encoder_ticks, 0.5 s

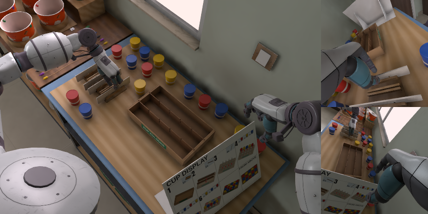R joints 141 73 -78 105 112 -80 -14, 653 -359 390, 0 0 -100, 64 77 0, 48, tips 22 11 153, 22 104 155, 8 55 93. L joints 114 58 -85 85 127 -74 -77, 744 292 80, -1 -10 -99, 11 99 -10, 3, tips 21 -41 154, 24 -75 155, 9 -54 93. Torso joints 332. Camera 112 -285 1169, 49 24 -84, 48 -88 2
3648,2882,1158,3240,3324,1143,1889,48,22,11,153,22,104,155,8,55,93,3350,2704,1086,3014,3491,1207,1176,3,21,-41,154,24,-75,155,9,-54,93,332

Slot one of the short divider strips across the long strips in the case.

3648,2881,1158,3240,3324,1143,1889,48,22,11,153,22,105,155,8,55,92,3331,2702,1088,3011,3484,1218,1165,3,21,-41,154,24,-75,155,9,-54,92,332
